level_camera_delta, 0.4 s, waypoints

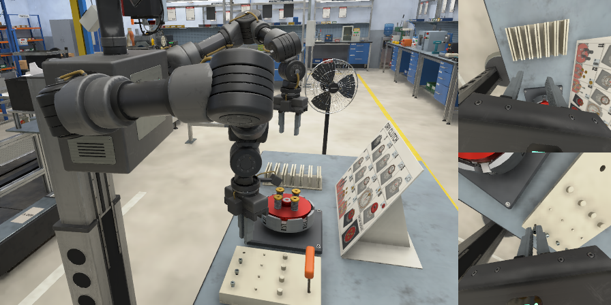R 30 493 711, 0 100 0, 62 0 -78, 9. L 202 353 1128, 0 100 0, 83 0 -56, 46. Base. Camera 575, -1 36 93, 100 2 0

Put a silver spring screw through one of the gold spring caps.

R556423559500427500491 L500500500 B500500500
